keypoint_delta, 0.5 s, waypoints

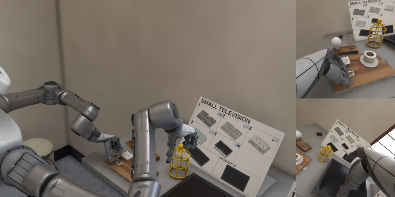R 140 748 1026, 0 100 0, 74 0 67, 104, tips 9 -10 133, 26 112 135, 7 113 135, -11 43 71. L -103 974 1267, 33 89 -31, -65 -3 -76, 0, tips 18 -42 122, 19 -58 124, 7 -48 71, -11 -45 63. Camera 1010, 2 46 89, 100 -4 0

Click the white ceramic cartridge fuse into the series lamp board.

R500500500t500500500i500500500r500500500 L499511500498500496503500503t501497499i501503499m500499498r500499498
